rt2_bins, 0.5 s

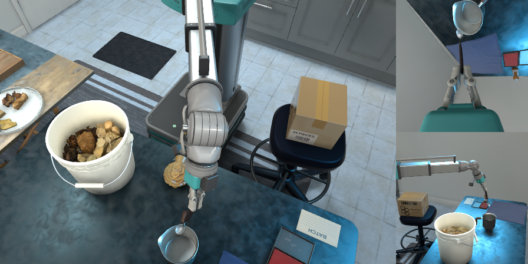R 833 458 289, 43 12 -90, -84 42 -35, 4. Camera 1064 592 925, -52 -29 -80, -50 87 1

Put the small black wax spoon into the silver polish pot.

0 128 128 87 127 132 128 255
